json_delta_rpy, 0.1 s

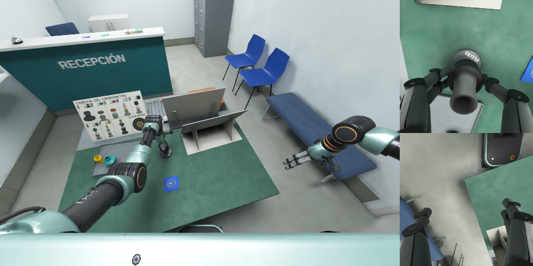R 379 -449 289, 0 0 -100, 0 100 0, 126, tips 0 -75 146, 12 74 147, -12 74 147. L 601 231 89, 2 1 -100, -94 -33 -2, 50, tips 0 33 144, 12 -34 146, -12 -34 146. Base. Head 0 52. Camera 125 -3 835, 62 0 -79, 0 -100 0

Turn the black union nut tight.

{"left": {"position": {"x": -0.1, "y": 0.3, "z": -0.1}, "rotation": {"roll": 0.0, "pitch": 0.0, "yaw": -12.1}, "grip": 0.28}}
